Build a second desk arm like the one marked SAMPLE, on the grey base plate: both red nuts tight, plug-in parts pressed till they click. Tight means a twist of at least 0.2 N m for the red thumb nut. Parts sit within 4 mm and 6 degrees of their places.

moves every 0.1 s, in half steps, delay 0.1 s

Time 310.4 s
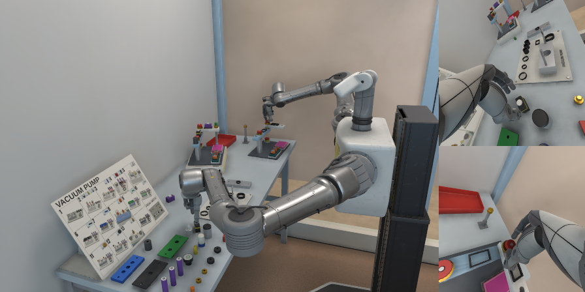C521 R563659754498600500472499596015t516529622i518573624m507547580r489543571e650594686 L468683539500600500521500402048t513481634i526416635m507417635r489457572e510630435

Rt499497503i500505505m500500505
Rt497487510i499517511m499501521
Rt494473511i504529511m498523544
Rt494469507i505531505m499557548
Rt496475501i507517501m501560531
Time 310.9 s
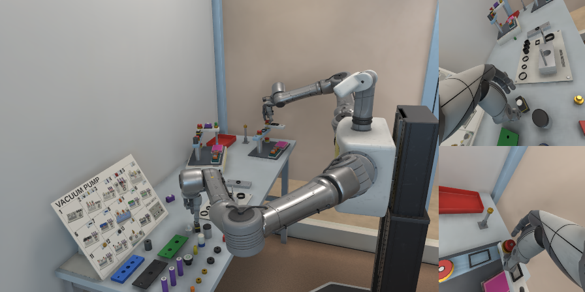C521 R563659754498600500472500596039t513515632i517592635m506550604r489543571e650594686 L468683539501600500521500402048t513481634i526416635m507417635r489457572e510630435

Ri505508499m501539513
Ri503503499m501520500
Rm501508499
Rt500502500i501499500m501498499
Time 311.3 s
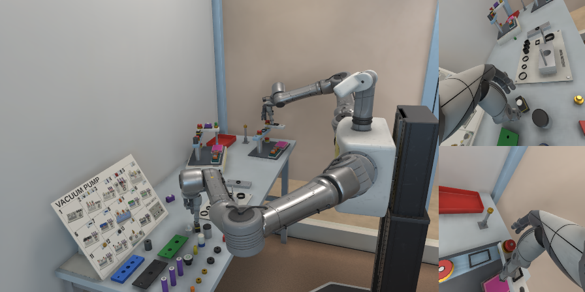C521 R563659754498600500472500596102t509491633i525611635m506607636r489543571e650594686 L468683539501600500521500402048t513481634i526416635m507417635r489457572e510630435

Rt501506501i501497500m500490500
Rt501508500i500495499m500487500
Rt502510500i500495498m500489500
Rt502510500i500496498m500489500
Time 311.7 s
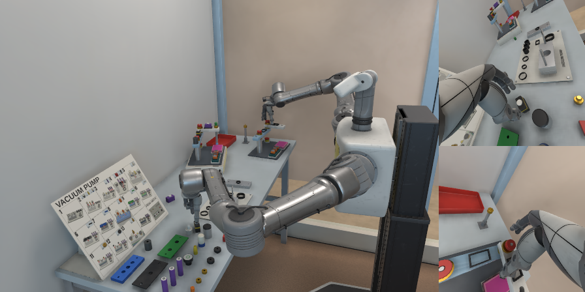C521 R563659754498600500472499596091t510496634i525605637m507602635r489543571e650594686 L468683539500600500521500402048t513481634i526416635m507417635r489457572e510630435

Rt502510500i500495499m500489500
Rt502510500i500492500m500489500
Rt502511500i500490500m500489500
Rt502511500i500489500m500489500
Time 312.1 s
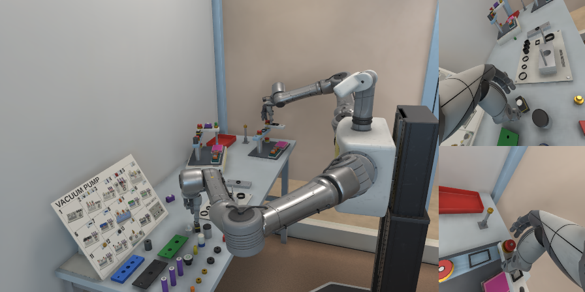C521 R563659754498600500472500596070t512507634i525598635m507590635r489543571e650594686 L468683539501600500521500402048t513481634i526416635m507417635r489457572e510630435

Rt502510500i500490500m500494500
Rt501509500i500489500m500496500
Rt501507500i500489500m500497500
Rt500502500i500496500
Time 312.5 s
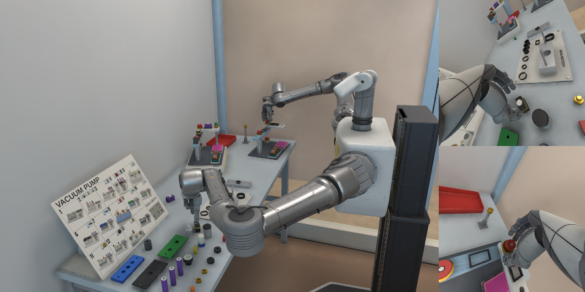C521 R563659754498600500472500596043t514522634i525583635m507578635r489543571e650594686 L468683539501600500521500402048t513481634i526416635m507417635r489457572e510630435

Rt500502500i500496500
Rt500506499m500497499r500500499
Rt500499500i500499500m500499500r500500501
Rt500501500i500499500r500500501
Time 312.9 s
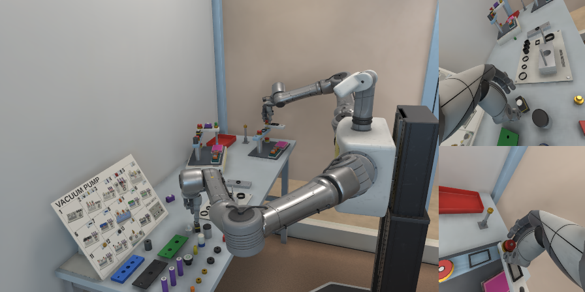C521 R563659754498600500472500596031t515528634i525576635m507574635r489543571e650594686 L468683539500600500521500402048t513481634i526416635m507417635r489457572e510630435

Rt500509498i500495499m500496499r500500498
Rt500500501i500499500m500501500r500500499
hold
R504496498m500503501r500500501
Rt500498500r500500501
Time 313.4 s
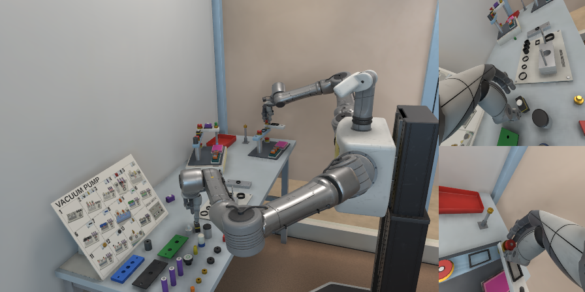C521 R563659754498600500472500596030t515528634i525574635m507574635r489543570e650594686 L468683539500600500521500402048t513481634i526416635m506417635r489457572e510630435

hold
R502498497
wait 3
Rt501504500i500497500m500497500
Rt501505500i500496500m500495500
Rt501505500i500496500
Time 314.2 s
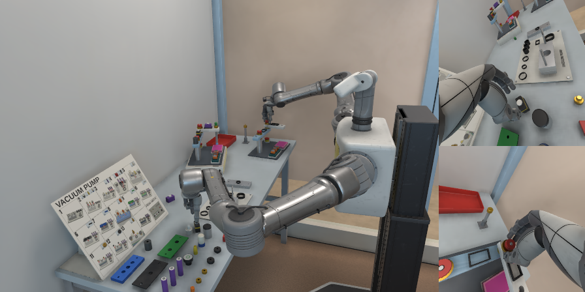C521 R564659754498600500472500596031t515527634i525574635m507575635r489543571e650594686 L468683539501600500521500402048t513481634i526416635m507417635r489457572e510630435

Rt501504500i500496500m500495500
Rt501504500i500496500m500495500
Ri500495500m500499500
Rt501512496i499495498m500494497r500500499
Rt503526490i498488496m499488494r500500497
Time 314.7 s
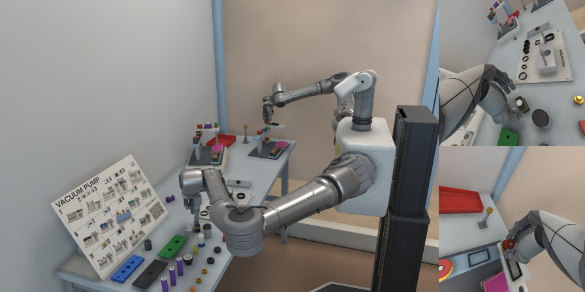C521 R564659754498600500472499596021t516532635i526569636m507570636r489543571e650594686 L468683539500600500521500402048t513481634i526416635m507417635r489457572e510630435

Rt503531487i498486494m499485493
Rt502524491i499489496m499487495r500500497
R501496498500518500500t502524491i498488496m500486494r500500497
R499496497498548499500t502524491r500500497
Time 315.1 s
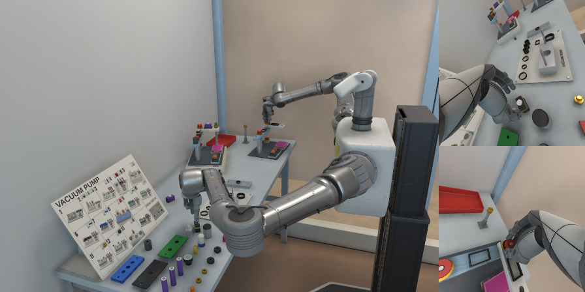C521 R564659754497600500473499596018t516534634i526568635m506569635r489543568e650594686 L468683539501600500521500402048t513481634i526416635m507417635r489457572e510630435

R499496497498572499500t502524491r500500497
R501496496497578501500t502528489i498487496m499484493r500501497e431508515
R502496497498566499500t503531487i498487496m498481492r500501497
R505496496498540499500t504534485i497486495m498479491r500501497
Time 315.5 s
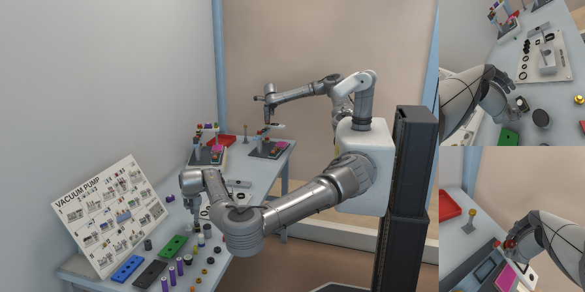C521 R563659753497600500521501598017t516535634i526567635m507570635r489544564e642596688 L467683539501600500521499402048t513481634i526416635m507417635r489457572e510630435

R504496498498520499500t504534485r500501498
Rt504534484i496485494
Rt503534484r500502499
Rt503534485
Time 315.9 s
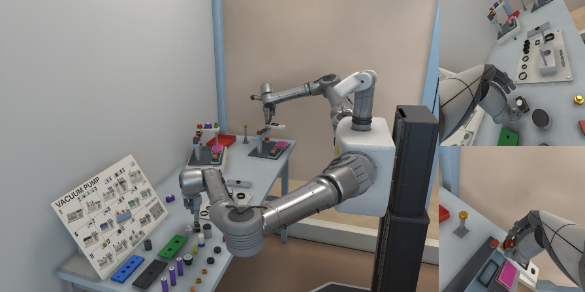C521 R563659753497600499533501594017t516535634i526566635m505569635r489545561e637596689 L468683539500600500521500402048t513481634i526416635m507417635r489457572e510630435

Rt503534485
Rt501518494i498492498m501490496
Rt500500499i501500500m501500500r500499500
Rt500499500i500501500m500501500
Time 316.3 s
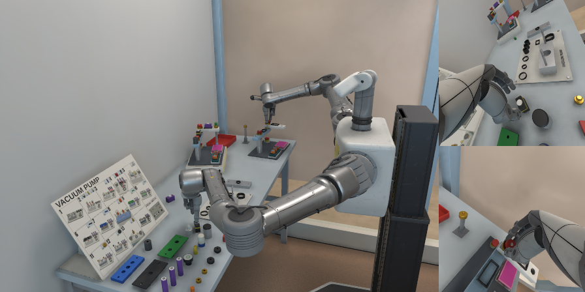C521 R563659753498600500533501594017t516535634i526567635m505569635r489547560e637596689 L468683539501600500521500402048t513481634i526416635m507417635r489457572e510630435

hold
Rt500501500i499501500m499501500
Rt500500499i499501500m500502500
Rt499496500i500505500m500505500r500500501
Rt499493500i499507500m501505500r500498505
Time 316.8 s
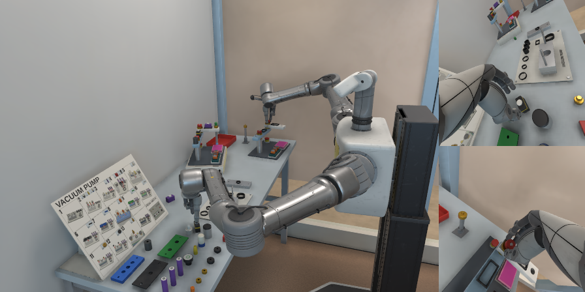C521 R563659754498600499534502594022t516532634i526569635m505571636r489546560e637596689 L468683539501600500521500402048t513481634i526416635m507417635r489457572e510630435

Ri499507500m501503500r500499506
Rt499497500i499502500r500499506
R499498497503480499500r500499506
R499498497503448499500
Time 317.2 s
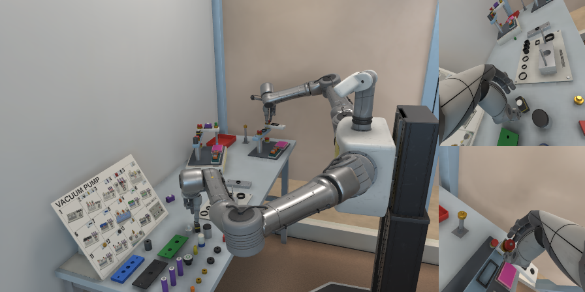C521 R564659754498600499534502594034t515526634i525577635m506575636r489544566e637596689 L468683539500600500521500402048t513481634i526416635m507417635r489457572e510630435

R502496497502426501500
R505494496502420501500r500500501
R502496497503434502500
R499496497502462504500
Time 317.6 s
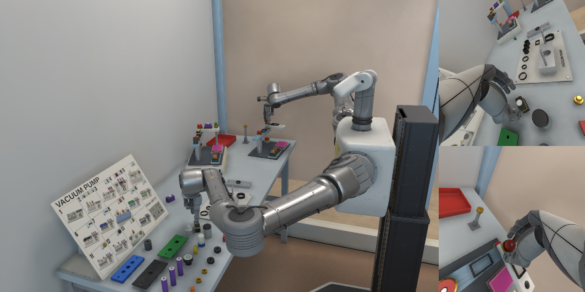C521 R564659754499600500489500599033t515526634i525575635m506575636r489543571e647595687 L468683539500600500521500402048t513481634i526416635m506417635r489457572e510630435

R499498497501484503500
hold
hold
hold
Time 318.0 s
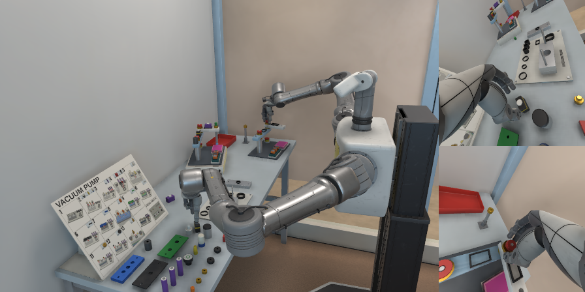C521 R563659753498600500472499596033t515526634i525575635m506575636r489543571e650594686 L468683539501600500521500402048t513481634i526416635m507417635r489457572e510630435

hold
R504496498
R506496499
hold
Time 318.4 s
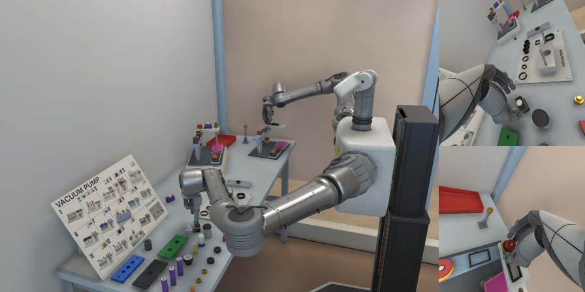C521 R564659754497600500472499596033t515526634i525575635m506575636r489543571e650594686 L468683539501600500521500402048t513481634i526416635m507417635r489457572e510630435

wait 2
Rt500502500i500498500m500496499
Rt501504500i500496500m500495499
Rm500495500
Rt500503500i500496500m500496500
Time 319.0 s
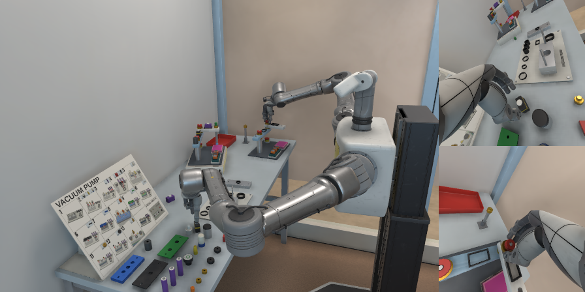C521 R564659754497600500472499596027t515528634i525573635m506571635r489543571e651594685 L468683539500600500521500402048t513481634i526416635m507417635r489457572e510630435

Rt500503500i500496500m500496500
Ri500496500m500495500
Rt500503500i500496500m501499500
Rt500499500i501500500
Rt501512497i499494498m500494497r500500499
Rt503526491i498487495m499487494r500500497
Rt504535485i497482493m499482491
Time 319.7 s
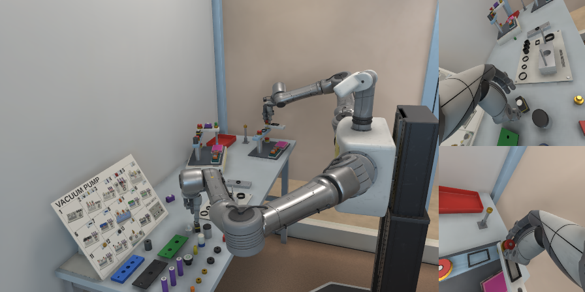C521 R564659754497600500472499596019t516533634i526568635m507568635r489543570e651594685 L468683539500600500521500402048t513481634i526416635m507417635r489457572e510630435

Rt504534485m499481491r500500497
R502496497500518500500t503534486i497482494r500500497
R502496497497548501500t503533486m498480491r500500497
R502498497496572499500t503533486r500500497
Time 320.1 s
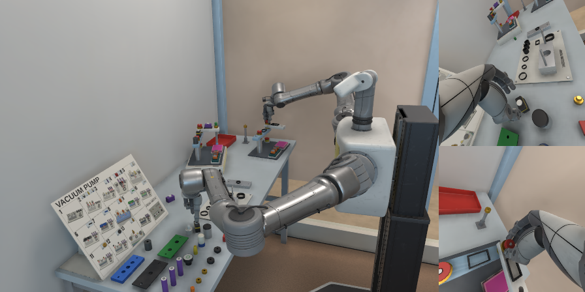C521 R564659754497600500476499597018t516534633i526567635m508568635r489543567e650594686 L468683539500600500521500402048t513481634i526416635m507417635r489457572e510630435

R501498496497580498500t503534485r500501497
R502498497499568497500t503534485i497484494m499479490r500501497
R505498496498542499500t503533485
R507496497498520499500t503533485i497486494m500479489r500501498
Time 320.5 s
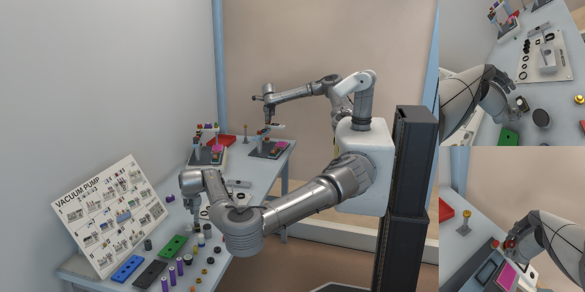C521 R563659754497600500528500596016t516535633i526565635m506569636r489544563e640596688 L467683539501600500521499402048t513481634i526416635m507417635r489457572e510630435

Rt503533485
Rt503533485r500501499
Rt503533485r500502499
Rt502533485
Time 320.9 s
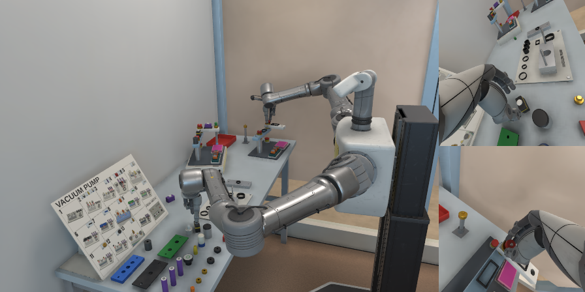C521 R563659754498600500533501594016t516535633i526565635m506569636r489545561e638597689 L468683539501600500521500402048t513481634i526416635m507417635r489457572e510630435

Rt501517494i498493497m500489495r499500500
Rt500499500i500499500m500499500r500499501
Ri500501500m500501500
hold
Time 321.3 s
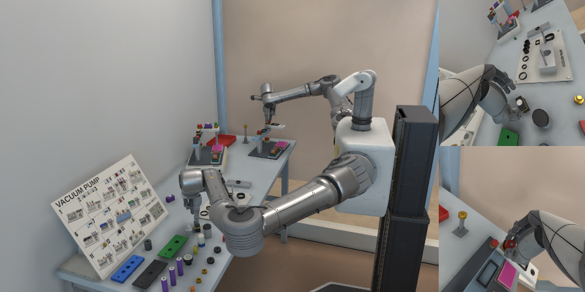C521 R564659754498600500533501594019t516533634i527566635m507569636r489546561e637597689 L468683539501600500521500402048t513481634i526416635m507417635r489457572e510630435

Rt500501500i499501500m500501500
Rt500500499m500502500
R504498498t499496500i499504500m500505500r500499500
Rt499494500i499507500m500506500r500498505
Ri499508500m500504500r500499506
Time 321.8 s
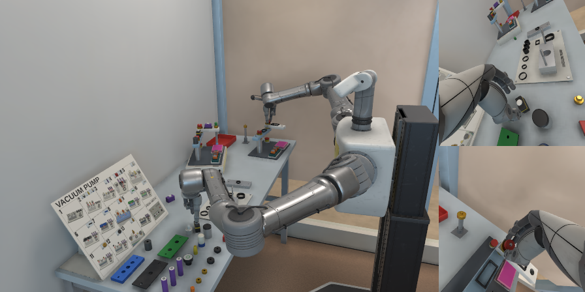C521 R564659754498600500534501594024t515531633i526569635m507572636r489545561e638597689 L468683539501600500521500402048t513481634i526416635m507417635r489457572e510630435

Ri500504500m500501499r500499506
R499498497500480500500r500500505
R498498496502448501500i500499500
R501496496502426501500r500500503
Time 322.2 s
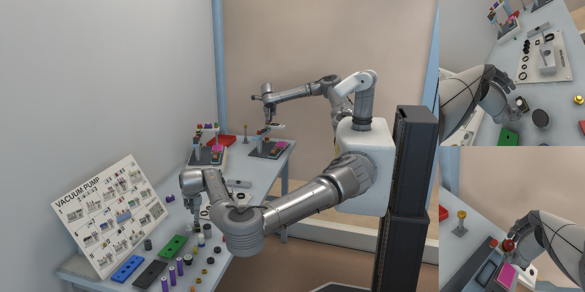C521 R564659754498600500532501595034t515526634i526576635m507575635r489544568e639597689 L468683539501600500521500402048t513481634i526416635m507417635r489457572e510630435

R502494497503418502500t500501500
R502496497503434502500
R499496497502462501500
R499496497
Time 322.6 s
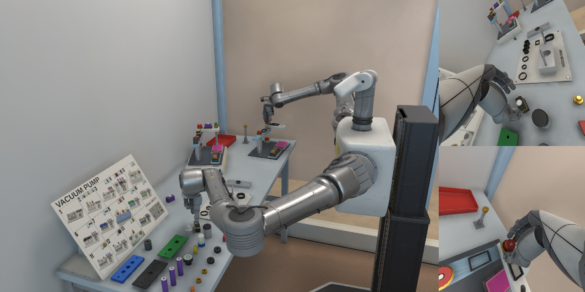C521 R564659753498600500478500598033t515526634i526575635m507575635r489544571e649594686 L468683539500600500521500402048t513481634i526416635m507417635r489457572e510630435

R499496497501496503500
hold
hold
hold
